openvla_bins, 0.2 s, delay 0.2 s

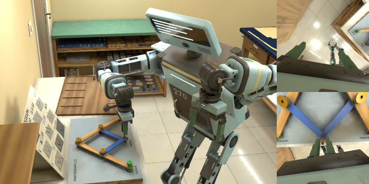R -68 189 1698, -1 88 47, -33 -45 83, 20. L 229 130 1198, -2 88 47, -61 -38 70, 110. Base. Camera 1067, 1 -88 -47

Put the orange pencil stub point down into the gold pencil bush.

120 90 124 128 128 128 182 128 128 128 128 128 128 255 128 128 128
